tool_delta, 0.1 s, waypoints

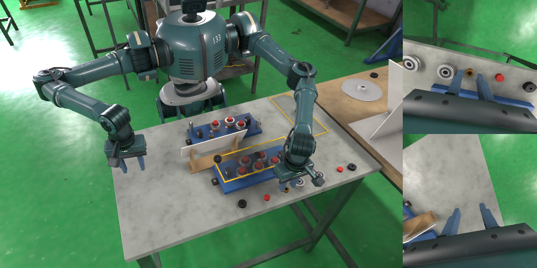R -237 664 501, 1 100 -1, -99 1 -17, 45. L 262 764 486, 2 100 1, -94 2 -34, 32. Base. Camera 1656, -2 72 69, 100 3 0

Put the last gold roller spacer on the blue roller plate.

R500500499 L500501517500500500479 B500500500
